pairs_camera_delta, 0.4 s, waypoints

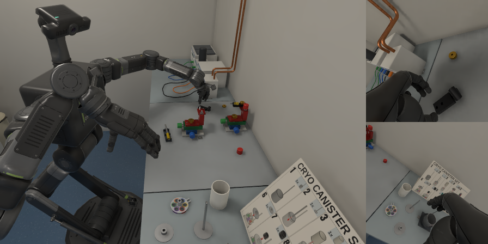R -130 67 580, -2 82 57, 100 0 4, 96, tips 15 -12 123, 21 106 124, 4 106 125, -13 107 122, -28 104 102. L 121 -135 1403, -13 77 63, -56 47 -69, 40, tips 15 -20 124, 23 -74 125, 6 -75 125, -10 -40 66, -21 -39 60. Base. Camera 746, 2 -82 -57

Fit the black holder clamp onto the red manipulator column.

R: position x=+0 y=+0 z=+0 | L: position x=+1 y=+35 z=+23 rotation rx=+0.0 ry=-0.1 rz=+0.0 grip=-1 thumb thumb_x=+0 thumb_y=+0 thumb_z=+0 index index_x=+0 index_y=+0 index_z=+0 middle middle_x=+0 middle_y=+0 middle_z=+0 ring ring_x=+0 ring_y=+0 ring_z=+0 little little_x=+0 little_y=+0 little_z=-1 | base forward=+0 left=+0 turn_left=+0.0
